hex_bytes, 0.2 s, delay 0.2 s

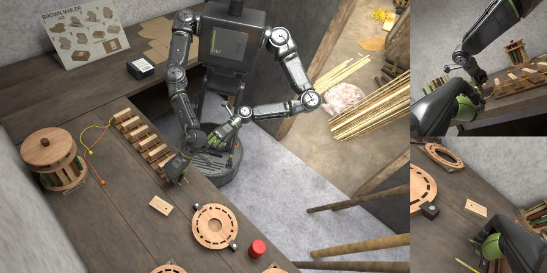R -27 970 533, 2 100 -1, -74 1 -67, 0, tips 14 36 124, 17 52 126, 6 43 73, -10 40 65, -21 39 58. L 94 924 700, -56 77 -30, 43 58 69, 0, tips 16 -41 124, 24 -50 125, 6 -50 125, -10 -41 60, -22 -40 55. Base. Camera 1001, 7 77 63, 100 -9 0

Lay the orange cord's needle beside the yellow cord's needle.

8207F9834800800800FFF8008008008008008008008008008008008008008008007FB8037FB800800800FFF800800800800800800800800800800800800800800800800800800
